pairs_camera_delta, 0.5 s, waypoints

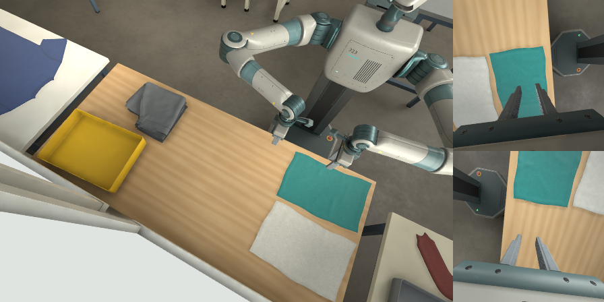R 233 -58 1072, -1 38 92, -46 82 -35, 38. L 464 51 1029, -2 38 92, 46 -82 35, 38. Base. Camera 1986, 1 -38 -92

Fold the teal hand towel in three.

R: position x=+0 y=+0 z=+0 | L: position x=+0 y=+0 z=+0 | base forward=-1 left=+100 turn_left=+0.0
